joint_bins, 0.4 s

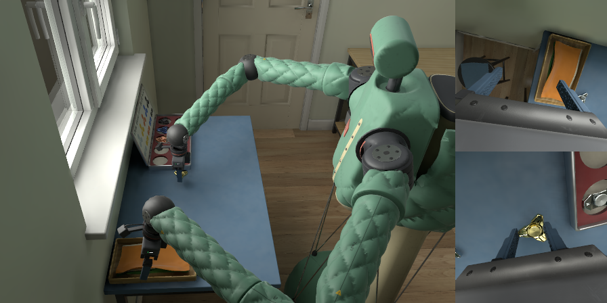R joints 79 33 -96 96 79 -79 58, 784 -75 54, 0 0 -100, 13 -99 0, 51. L joints 73 71 -74 111 73 -81 51, 748 475 212, 26 5 -97, 20 -98 0, 110. Torso joints 634. Base. Camera 427 1175 1217, 10 -77 -63, -99 -14 2

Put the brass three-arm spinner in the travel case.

132 137 132 117 135 125 78 95 128 128 128 128 128 128 128 255 128 128 128 128
